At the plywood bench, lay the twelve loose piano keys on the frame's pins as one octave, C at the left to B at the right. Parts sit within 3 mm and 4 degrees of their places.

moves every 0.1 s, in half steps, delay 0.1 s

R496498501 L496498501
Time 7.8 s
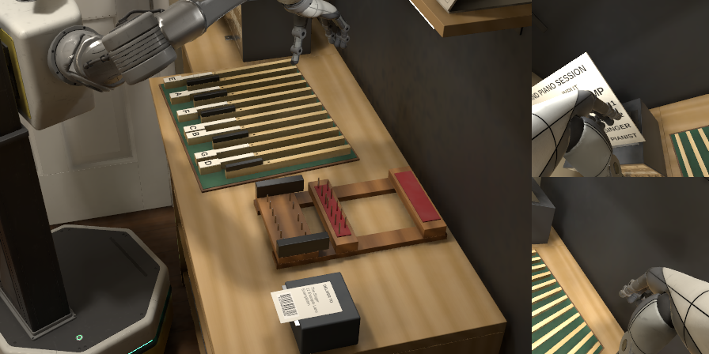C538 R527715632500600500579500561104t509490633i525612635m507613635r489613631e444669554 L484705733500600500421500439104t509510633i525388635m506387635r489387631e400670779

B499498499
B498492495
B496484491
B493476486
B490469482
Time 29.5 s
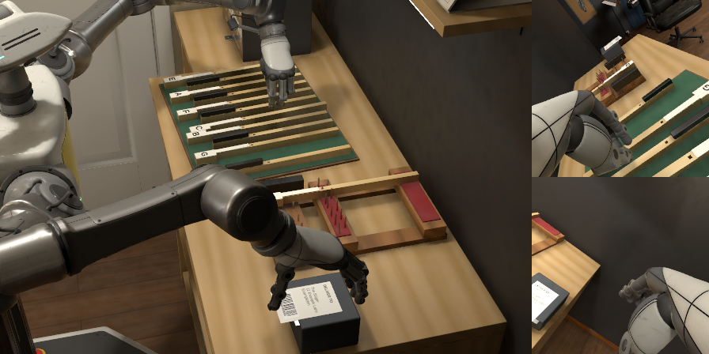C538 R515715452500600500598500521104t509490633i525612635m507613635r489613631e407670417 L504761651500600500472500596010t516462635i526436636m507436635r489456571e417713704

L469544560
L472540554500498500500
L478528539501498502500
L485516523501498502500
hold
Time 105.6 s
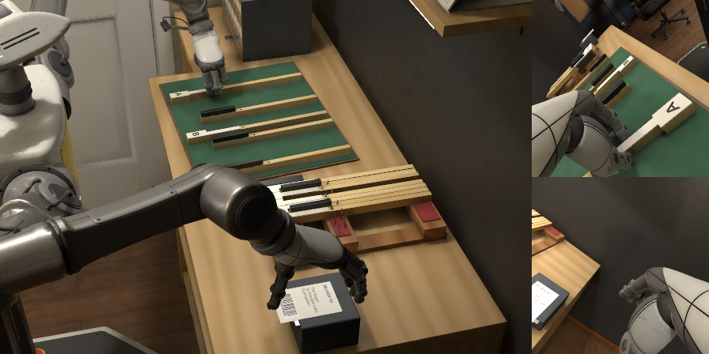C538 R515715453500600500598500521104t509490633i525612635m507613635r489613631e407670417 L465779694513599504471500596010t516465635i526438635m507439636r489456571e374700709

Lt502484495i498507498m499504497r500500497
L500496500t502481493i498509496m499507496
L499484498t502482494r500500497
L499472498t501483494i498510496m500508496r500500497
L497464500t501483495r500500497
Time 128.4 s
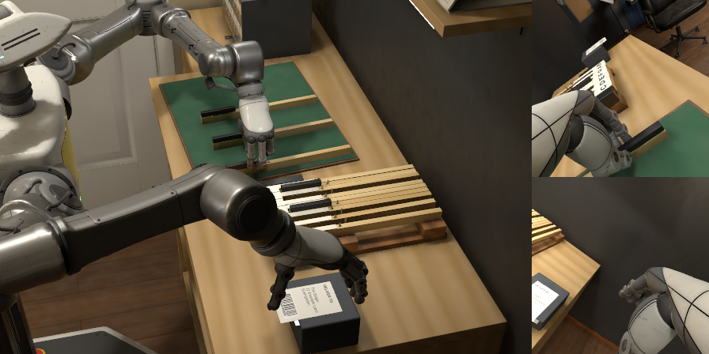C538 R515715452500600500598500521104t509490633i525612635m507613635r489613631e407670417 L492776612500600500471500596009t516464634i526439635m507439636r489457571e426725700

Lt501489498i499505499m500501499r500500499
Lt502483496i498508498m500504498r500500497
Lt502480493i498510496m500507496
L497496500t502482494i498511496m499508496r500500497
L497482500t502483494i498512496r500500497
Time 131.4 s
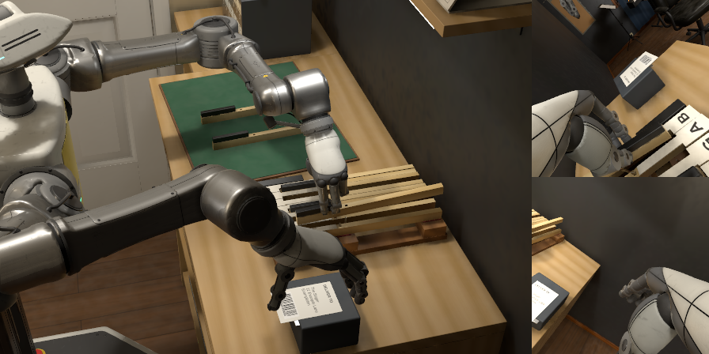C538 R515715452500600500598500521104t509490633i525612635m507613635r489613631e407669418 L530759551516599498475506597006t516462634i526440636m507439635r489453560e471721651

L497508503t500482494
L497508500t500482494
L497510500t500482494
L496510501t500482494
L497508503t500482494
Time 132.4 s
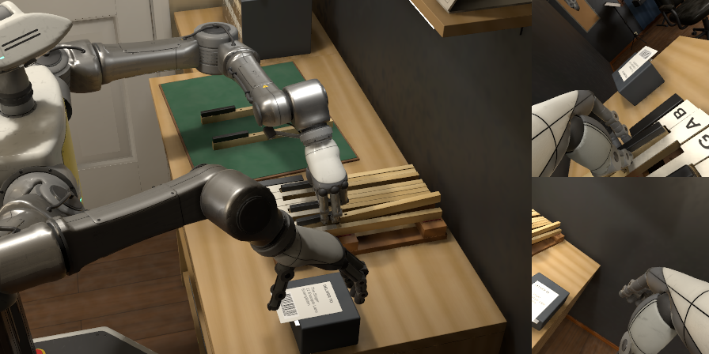C538 R515715452500600500598500521104t509490633i525612635m507613635r489613631e407669418 L530765552513599497474506596006t516462634i526440636m507439635r489453560e471725651

L500508503500500506500t500482494
L501508502500500506500t500483494
Lt500483494
Lt500483494
Lt500483494
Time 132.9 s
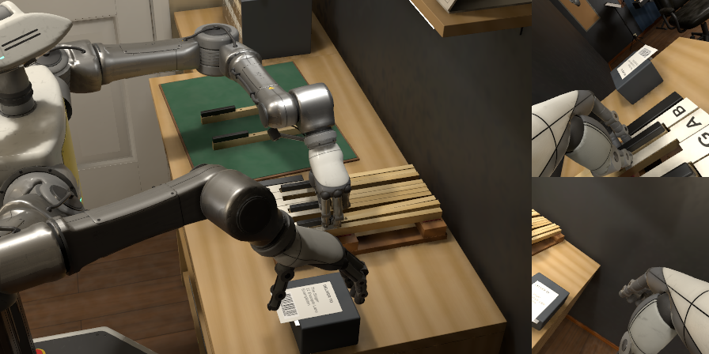C538 R515715452500600500598500521104t509490633i525612635m507613635r489613631e407669418 L530767552510599497474506596006t516462634i526440636m507439635r489453560e471725650

Lt500483494
L497498503500500500500t500486496i498509497m499505498
Lt500495499i499503499m500502499
Lt500501500i500499500m500499500
hold
Lt500501500i500499500m500499500
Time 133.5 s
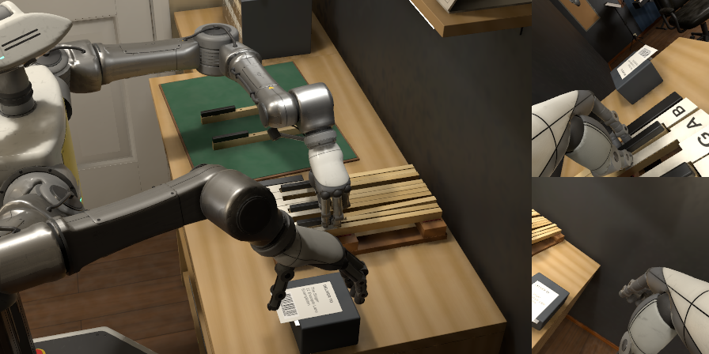C538 R515715452500600500598500521104t509490633i525612635m507613635r489613631e407669418 L530767552509600497474506596009t516463635i526439636m507437636r489453560e471725650

Lm500499500
Lt500503500i500498500m500497500
Lt499505499i500493499m500496499r500501503
Lt499505499i499493499r500502506
Lt499504500i499496500m500498500r500503507
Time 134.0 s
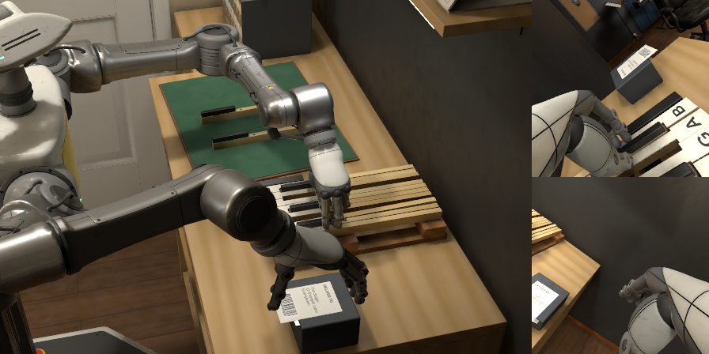C538 R515715452500600500598500521104t509490633i525612635m507613635r489613631e407669418 L530767552509599497474506596018t516467634i526433635m507433635r489455563e471725650

Lr500502507
L497484503t500501500i500501500r500501505
L495466507t500498500
L480462535500498503500t500497500
L463468568501498504500r500500501
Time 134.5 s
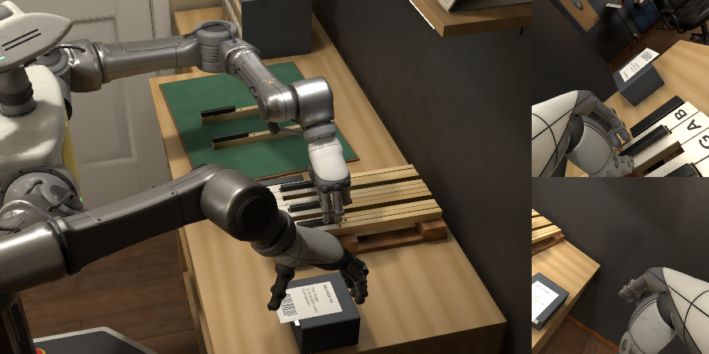C538 R515715452500600500598500521104t509490633i525612635m507613635r489613631e407669418 L529761555509600497473505596019t516468634i525433635m507432635r489457571e470722654

L451482588502498506500
L447492599502498509500
L446498600502498509500e446492582
L447500599502498509500e444490576
L447502599504500507500e440494571
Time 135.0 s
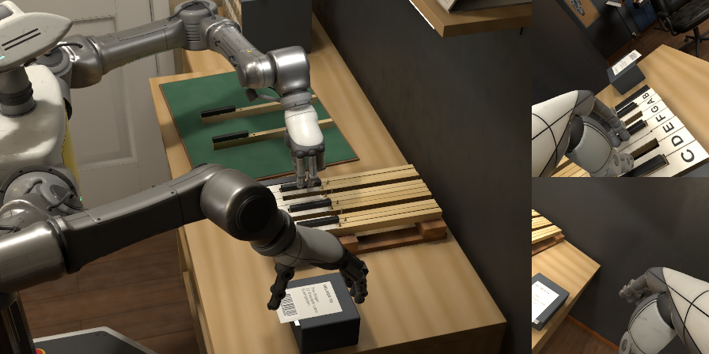C538 R515715452500600500598500521104t509490633i525612635m507613635r489613631e407669418 L515759580504600498471503596018t516466634i526433635m507433635r489457571e456720676

Re507508496 L446506600502500506500e433496572
L446512600502498506500e427494569
L444516599
L444516599
L446520600
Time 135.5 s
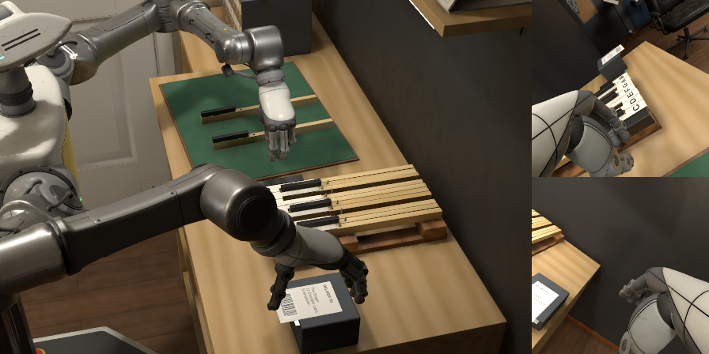C538 R515715452500600500598500521104t509490633i525612635m507613635r489613631e407670417 L501762607501600500470500595018t516466634i526433635m507433635r489457571e435719695

L446522600
L444522599
L448520596
L449520592e417478528
L459516573
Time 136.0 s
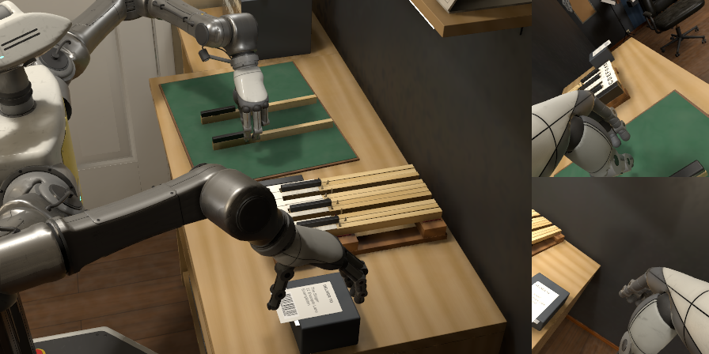C538 R515715453500600500598500521104t509490633i525612635m507613635r489613631e407670417 L487768633501600500470500595018t516466634i526433635m507433635r489457571e409715707

L473510549
L486504524500500503500
hold
hold
hold
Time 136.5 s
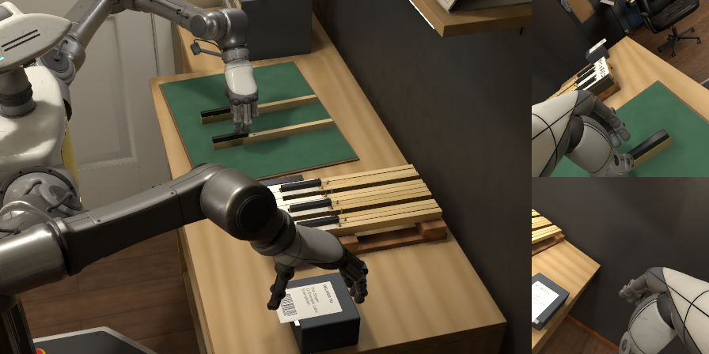C538 R515715453500600500598500521104t509490633i525612635m507613635r489613631e407670417 L484770640500600500470500595018t516466634i526433635m507433635r489457571e403714708

hold
hold
L497500500
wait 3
L499508498
L499518498
L497520500
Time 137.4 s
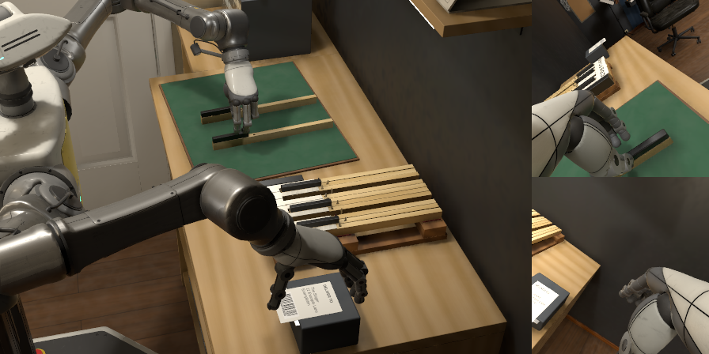C538 R515715452500600500598500521104t509490633i525612635m507613635r489613631e407670417 L483771639500600500470500595018t516466634i526433635m507433635r489457571e404715708

L498520501
L498518501
L497514500
hold
hold
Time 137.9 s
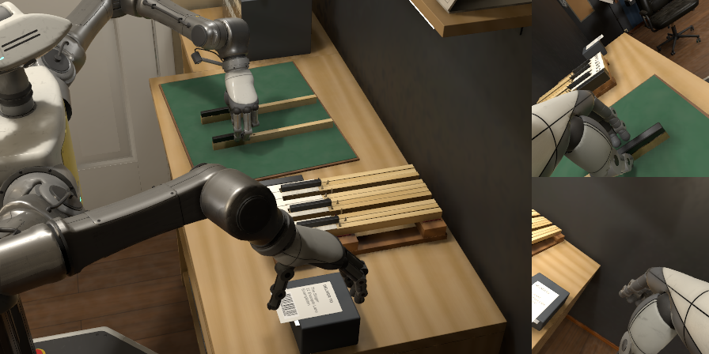C538 R515715453500600500598500521104t509490633i525612635m507613635r489613631e407670417 L483776639500600500470500595018t516466634i526433635m507433635r489457571e404717708

Lt500498500i500502500m500502500
Lt501495500i500505500m500505500
L498500501m500505500
Lt501495500i500505500m500505500
L497498500500502500500t500500499i500505500m500505500
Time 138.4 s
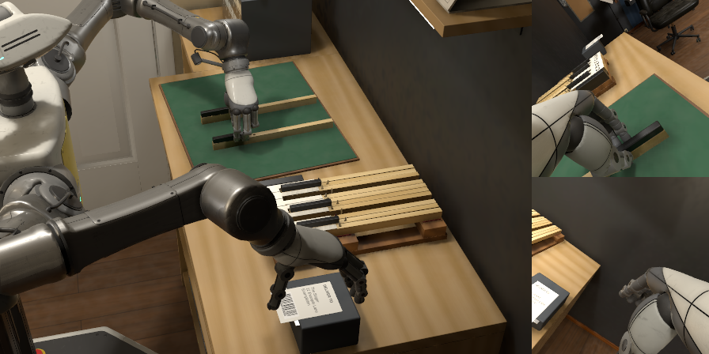C538 R515715453500600500598500521104t509490633i525612635m507613635r489613631e407670417 L483776640500600500470500595009t516463635i526437636m507437636r489457571e404717708

L499498498t500501500i500504500m500501500
Lt501492498i499503499m500503498r500500499
Lt502484496i499503498m499504497r500500497
L498496501t502479493i498506497m499507496
L498484501t502482494m499508496r500500497
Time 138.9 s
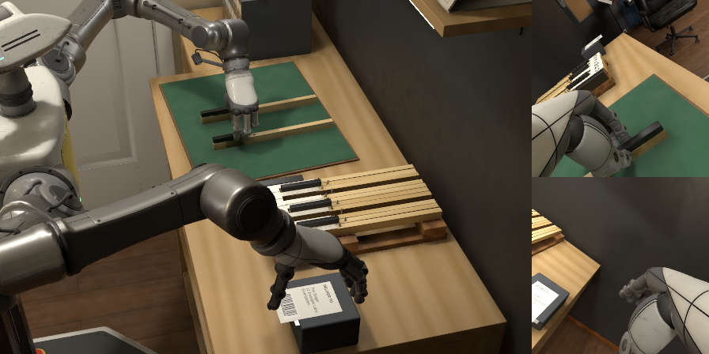C538 R515715453500600500598500521104t509490633i525612635m507613635r489613631e407670417 L484776639500600500471500596007t517461634i526438636m507438635r489457569e404717708

L498466501t502483494i498509497m500509496r500500497
L497440500t501484494r500500497
L500420494t501484494r500500497
L511420473500500497500t501484494m499509496r500499497
L526436447500502497500t501483494r500499497e552484485
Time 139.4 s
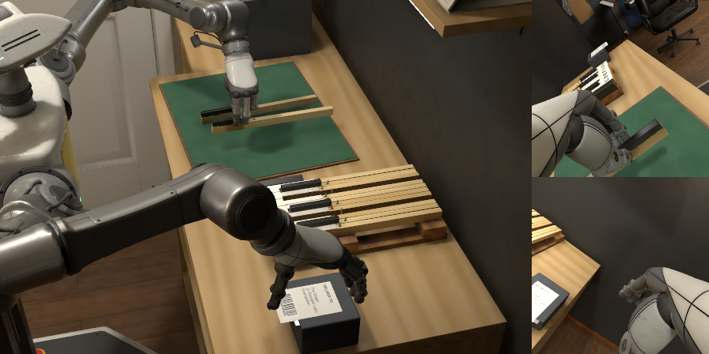C538 R515715453500600500598500521104t509490633i525612635m507613635r489613631e407670417 L485760637501600500471500596006t517461634i525438636m507439635r489456564e406711707

L539466425500502497500t501483494r500499497
L549488412500502494500t501483494
L549498406499504493500t501483494r500499498
L548498405499504493500t501483494
L547498403499502493500t501483494r500498499
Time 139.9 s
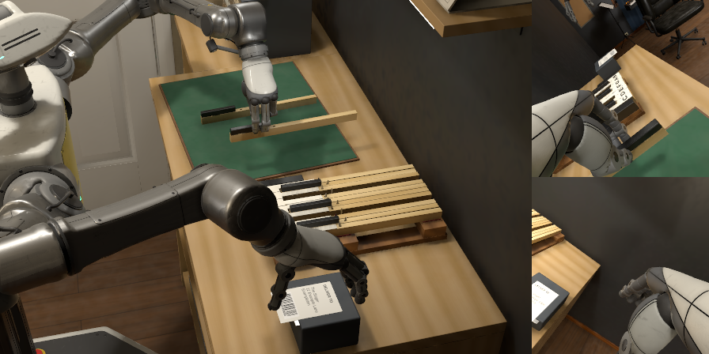C538 R515715452500600500598500521104t509490633i525612635m507613635r489613631e407670417 L498756614504600500474501597006t517461634i525438636m507439635r489455561e429715698

L548498405499502493500t501483494e589514444
L548498405499504493500t501484494e585510439
L548498405499504493500t501484494e581508435
L548500405499502493500t501484494e574510430
L549498406499502490500t501483495i499509497e569506427
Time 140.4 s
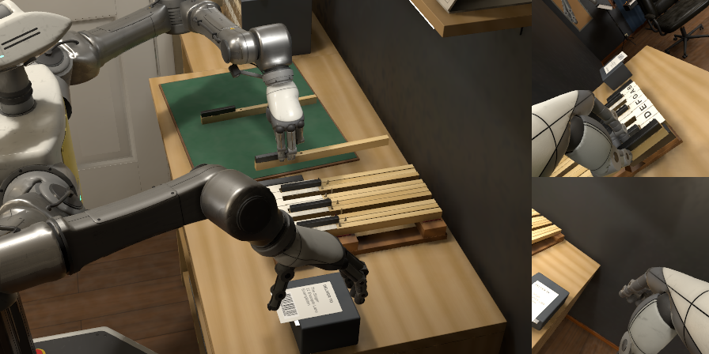C538 R515715452500600500598500521104t509490633i525612635m507613635r489613631e407669417 L512755587508600501476501597006t517461634i525438636m507439635r489453560e452717681

L549498406499502490500t501483495
L548500408499502493500t500483494
L543504414499504493500t501483494
L538506424t500483494
L529510444t500483494
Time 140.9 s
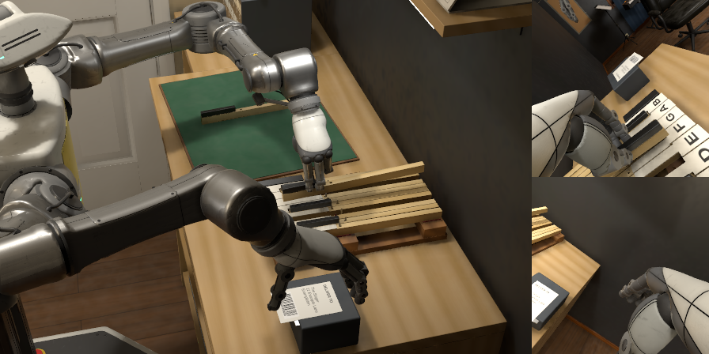C538 R515715452500600500598500521104t509490633i525612635m507613635r489613631e407670417 L525756563513599501479502598006t517461634i526439636m507439635r489453560e467718660

L519510466t500483494
L508506485t500483494
Lt500483494
Lt500483494
Lt500483494
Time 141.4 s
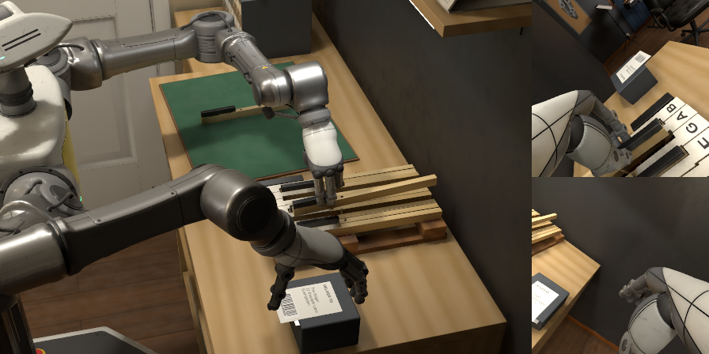C538 R515715452500600500598500521104t509490633i525612635m507613635r489613631e407670417 L528758558514599500479503598006t517461634i526439636m507439635r489453560e469719655

L497500503499500498500t500483494
L497502503499500496500t500483494
L495504504498500494500t500483494
L495504504t500483494
L497506503t500483494
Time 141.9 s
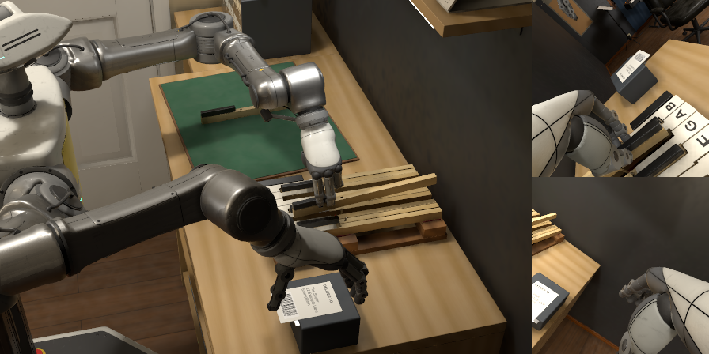C538 R515715452500600500598500521104t509490633i525612635m507613635r489613631e407670417 L528759558517599499479504598006t517461634i526439636m507439635r489453560e469721657

L498508501t500483494
L497510500t500483494
L497510500t500483494
L497510503t500483494
L497508503t500483494
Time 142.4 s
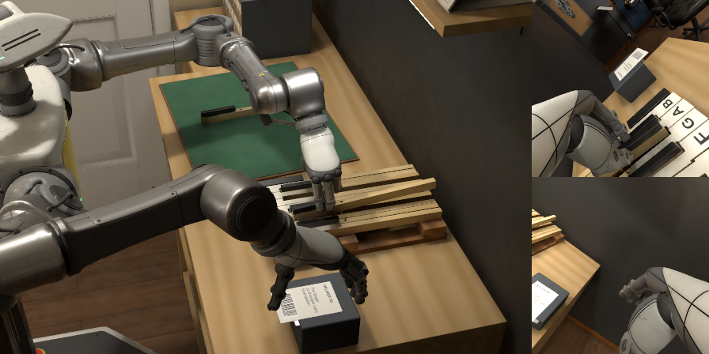C538 R515715452500600500598500521104t509490633i525612635m507613635r489613631e407670417 L528762558517599499479504598006t517461634i526439636m507439635r489453560e469723657

L498508501500498503500t500483494
L498508501498500504500t500483494
L500510503498500504500t500483494
L500508503t500483494
L500506503500500503500t500483494
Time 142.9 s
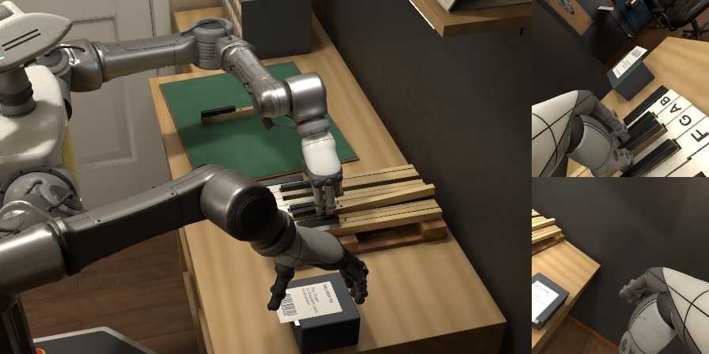C538 R515715452500600500598500521104t509490633i525612635m507613635r489613631e407670417 L528765558514599498479505598006t517461634i526439636m507439635r489453560e469725656

L498504501t500483494
Lt500483494
Lt500483494
Lt500483494
Lt500483494
L498498501t500490497i499505498m499505498
Lt500498500i500501500m500501500
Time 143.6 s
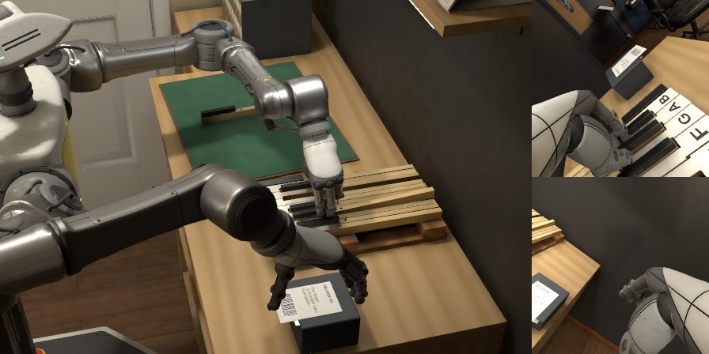C538 R515715452500600500598500521104t509490633i525612635m507613635r489613631e407670417 L528766558512599498479504598006t517461634i526439636m507438635r489453560e469725656

Lt500501500i500499500m500499500
hold
Lt500500499i500499499m500499499
Lt500500499i500499500m500499500
Lt499504500i500495500m500496500
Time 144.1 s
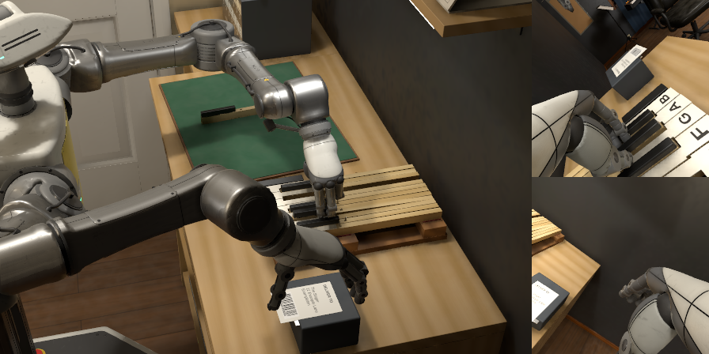C538 R515715452500600500598500521104t509490633i525612635m507613635r489613631e407670417 L528766558513599498479504598010t516463634i526437635m507437635r489453560e469725656

Lm500494500r500502504
Lr500503507
Lt499503500m500495500r500503507
L497492503t499504500r500501506
L495478504498500501500i500497500m500496501r500500504
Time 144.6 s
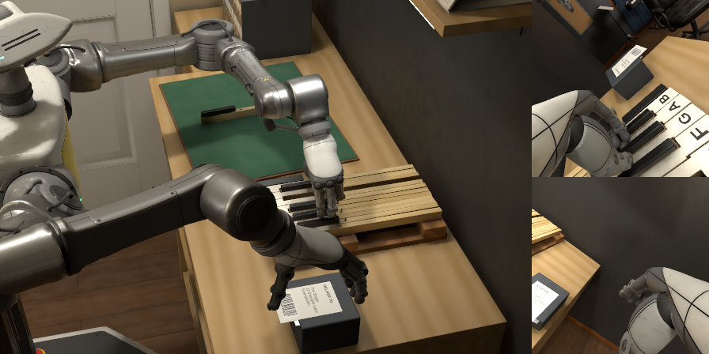C538 R515715452500600500598500521104t509490633i525612635m507613635r489613631e407670417 L528765558513599498479504598015t516464634i526434635m507432634r489457568e469725656

L490468519500498503500t499505500i500498500r500500503
L476468549501496504500t500501500m500501500e479478541
L462476579501494507500t500499500i500501500m500503500e466478562
L453488594501494510500t500498500e454488575
Re507506496 L452498598501494510500e449496574
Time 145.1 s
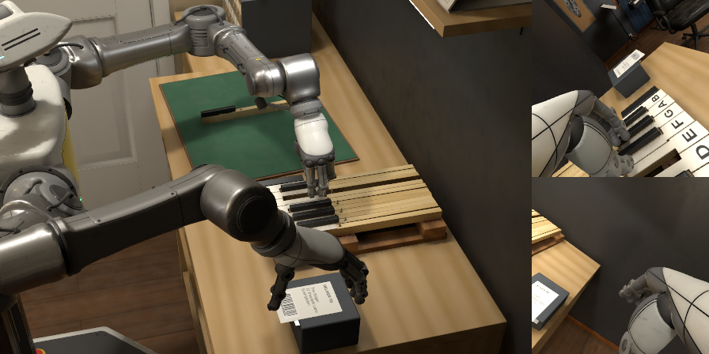C538 R515715452500600500598500521104t509490633i525612635m507613635r489613631e407670417 L521759573508600499475503597019t516467634i526433635m507432635r489457571e461720669

L453500599502494512500e446494569
L453502599501496510500
L450506599501496507500
L450506599501498507500
L450510599
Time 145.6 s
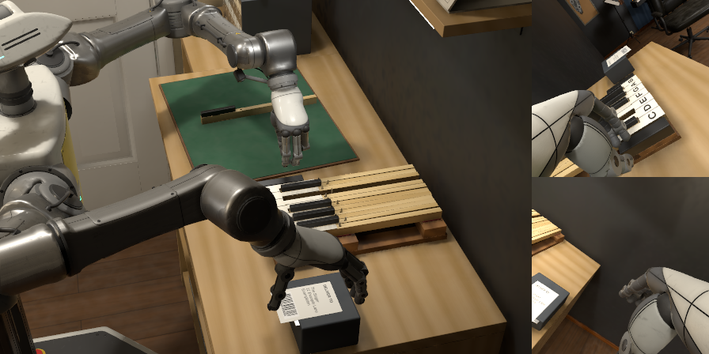C538 R515715452500600500598500521104t509490633i525612635m507613635r489613631e407670417 L508760600501600499471501596018t516467634i526433635m507433635r489457571e443719689

L452512598
L452512598e420488551
L450514599
L450514599
L452514598
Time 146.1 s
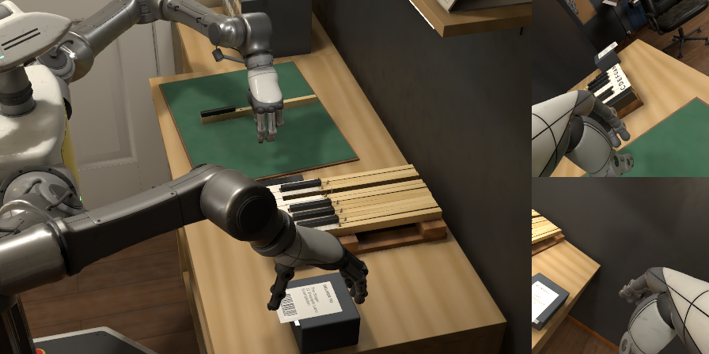C538 R515715452500600500598500521104t509490633i525612635m507613635r489613631e407670417 L495764626501600499471501596018t516467634i526433635m507433635r489457571e419717703

L452512598
L452512598
L452514598e423472517
L452514598501498502500
L452512595
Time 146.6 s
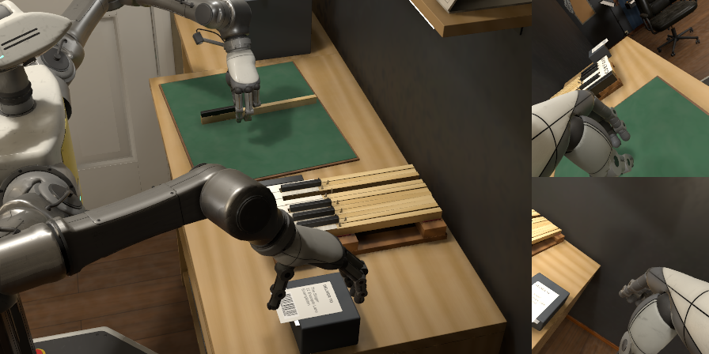C538 R515715453500600500598500521104t509490633i525612635m507613635r489613631e407670417 L482768653501600499470501595018t516467634i526433635m507433635r489457571e397710709

L457510583
L469508560
L481504537
L491502518
hold
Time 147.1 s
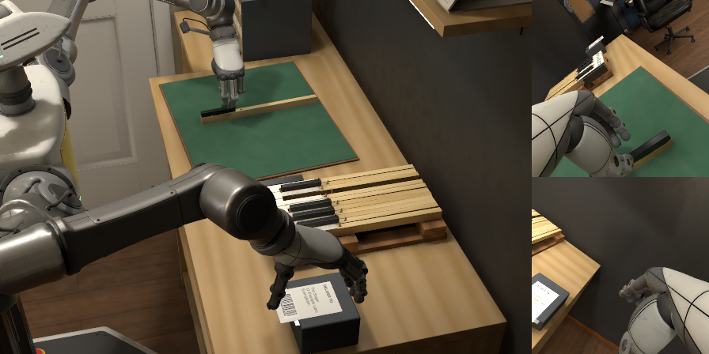C538 R515715453500600500598500521104t509490633i525612635m507613635r489613631e407670417 L475770667500600499470501595018t516467634i526433635m507433635r489457571e387707710

hold
L499498498
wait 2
L499506498
L499514498
L499520498500502500500
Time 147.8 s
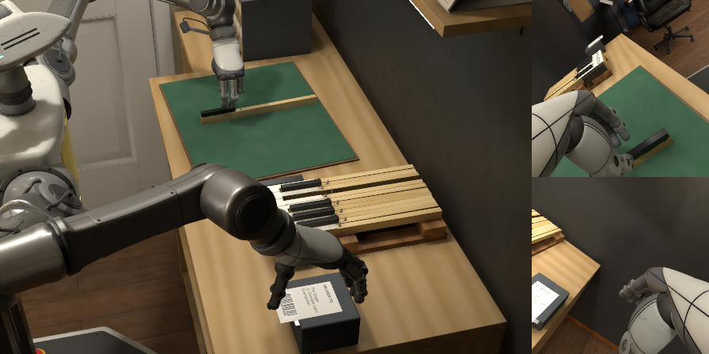C538 R515715453500600500598500521104t509490633i525612635m507613635r489613631e407670417 L475771667500600500470500595018t516467634i526433635m507433635r489457571e387708710

L499520498
L497518500
L497514500
L497508500
hold
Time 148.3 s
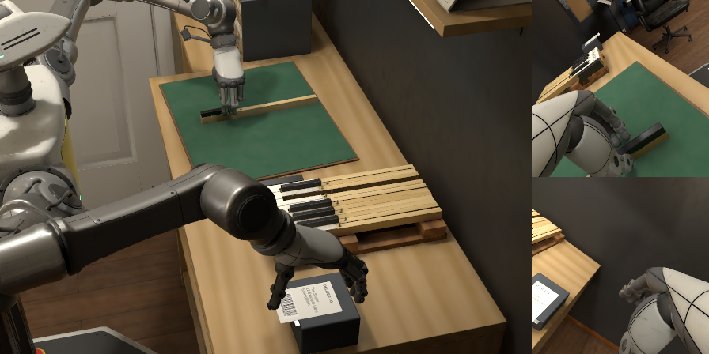C538 R515715453500600500598500521104t509490633i525612635m507613635r489613631e407670417 L475776667500600500471500596018t516467634i526433635m507433635r489457571e388710710

hold
L499498498t500499500i500502500m500502500
Lt501497500i500504500m500505500
Li500504500
Lt501497500i500504500m500505500
Lt500497500i500504500m500505500
Lt500499500i500505500m500505500
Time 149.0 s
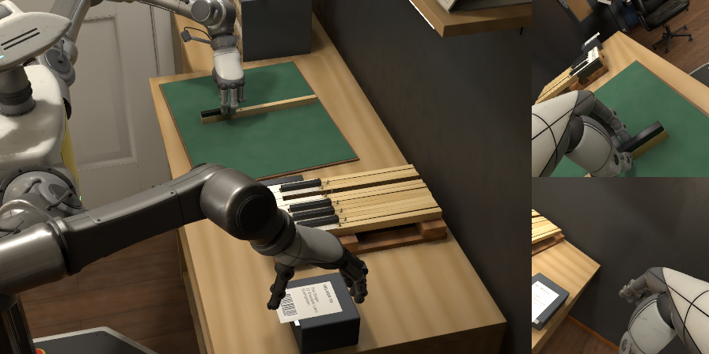C538 R515715453500600500598500521104t509490633i525612635m507613635r489613631e407670417 L475776667500600500471500596010t516464634i526438635m507438635r489457571e388710710

Lt500501500i500505500m500499500
Lt500498499i500501499m500502499
Lt501490498i499502499m500504498r500500499
Lt502483495i498505498m499508497r500500497
L497492500t502481494i498507497m499508496
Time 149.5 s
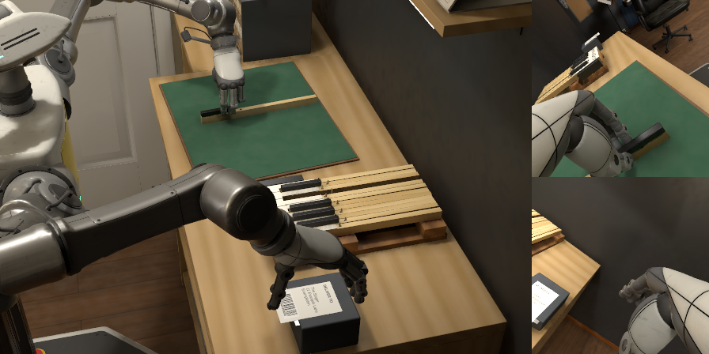C538 R515715453500600500598500521104t509490633i525612635m507613635r489613631e407670417 L475776667500600500471500596008t516464634i526440635m507440635r489457570e388710710

L497480500t502483494i498508497m499509496r500500497
L500458500t501483495i498509497m499510496r500500497
L500432500t501483495r500500497
L504420489t501483495r500500497
L516424466500500497500t501483494i499508497m500509495r500499497
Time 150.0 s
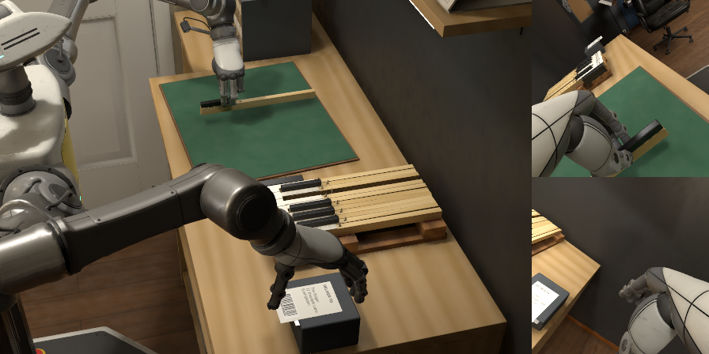C538 R515715453500600500598500521104t509490633i525612635m507613635r489613631e407670417 L475765667500600500471500596006t516463634i525440636m506441636r489457565e387705710

L530444439500502497500t501483494r500499497e541498497
L541472418499502496500t501483494r500499497e563510494
L548492408499502496500t501483494r500499498
L548500405500504494500t501483494
L547500406499504493500t501483494r500498499
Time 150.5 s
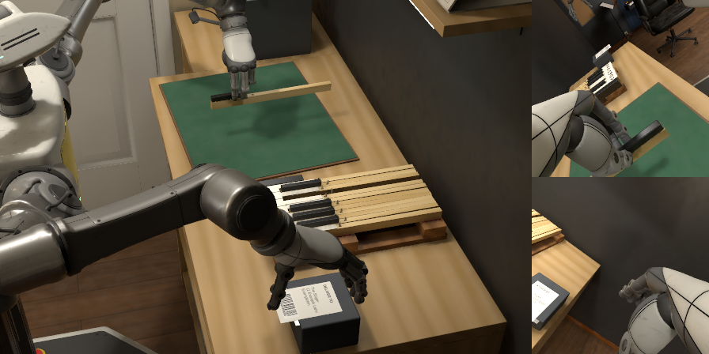C538 R515715453500600500598500521104t509490633i525612635m507613635r489613631e407670417 L486756647502600500472500596006t516463634i526440635m507441636r489455561e404709708

L547498403499502493500t501483494
L547498403499502493500t501483494
L548498405499502493500t501483494
L548500405499502493500t501483494e584514461
L548500405499504493500t501483494
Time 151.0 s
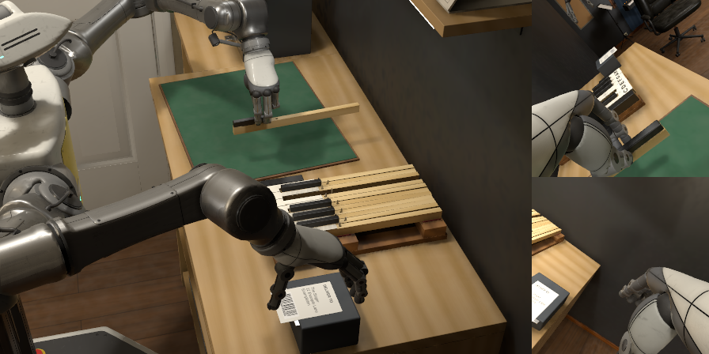C538 R515715452500600500598500521104t509490633i525612635m507613635r489613631e407670417 L500755621507600500475501597006t516463634i526440635m507441636r489453560e428715699

L547498406t501483494
L547498406499502493500t501483494
L547500406499502493500t501483494
L548498405499502493500t501483494
L546500409499502493500t501483494
